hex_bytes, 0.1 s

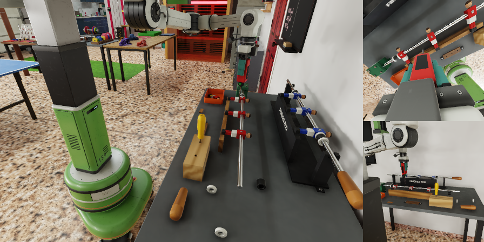R 295 271 942, 0 100 1, -58 0 -82, 46. Base. Camera 1366, 0 50 86, 100 0 0

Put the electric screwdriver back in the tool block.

8449237F17FA7F68D79DB800800800
